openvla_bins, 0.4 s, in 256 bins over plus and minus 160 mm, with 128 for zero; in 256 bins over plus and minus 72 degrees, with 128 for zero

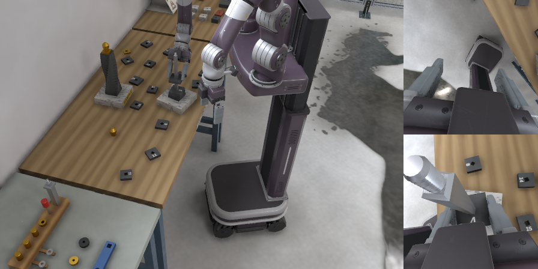R -117 -262 1781, -18 98 5, -97 -19 17, 56. L 33 -82 1360, -3 71 70, -43 -64 63, 94. Base. Camera 1224, 2 -71 -71

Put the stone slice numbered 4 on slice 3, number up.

128 157 157 128 127 128 199 128 128 128 128 128 128 255 128 128 128
